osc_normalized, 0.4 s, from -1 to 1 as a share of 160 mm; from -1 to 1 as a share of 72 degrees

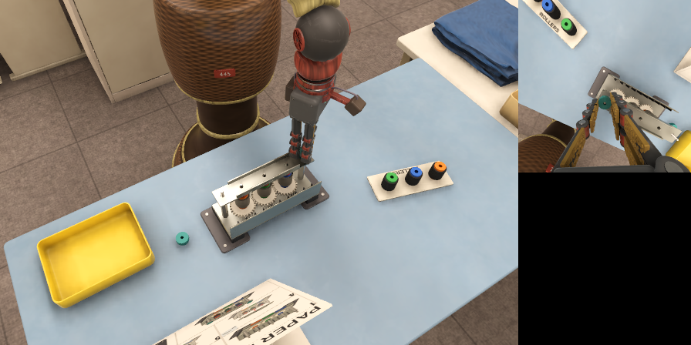R 589 149 144, 1 -1 -100, 82 -58 1, 24. Base. Camera 1100 -4 817, -56 6 -82, 12 99 0

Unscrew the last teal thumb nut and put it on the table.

[0.000, -0.002, 0.000, -0.003, 0.001, 0.619, 0.72, 0.000, 0.000, 0.000]
